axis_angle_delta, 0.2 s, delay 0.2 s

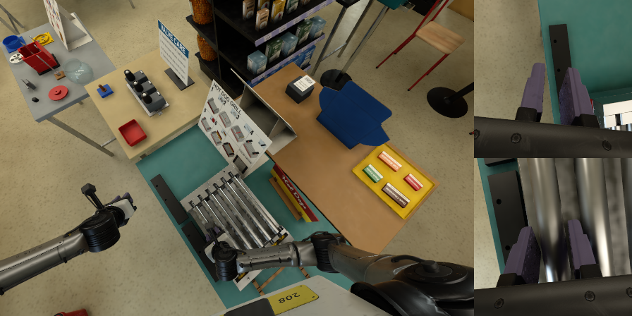R 218 81 134, 54 21 -82, 36 -93 0, 32. L 417 330 300, 62 6 -78, 10 -100 0, 20. Base. Head -17 69. Camera 213 -16 942, 34 -11 -93, -29 -96 0

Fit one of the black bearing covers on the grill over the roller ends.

right position: -1.4 2.6 6.6; rotation: -0.36 0.93 0.01 0.6; gripper: 6.8
left position: 0.0 0.0 0.0
base: 0.0 0.0 0.0
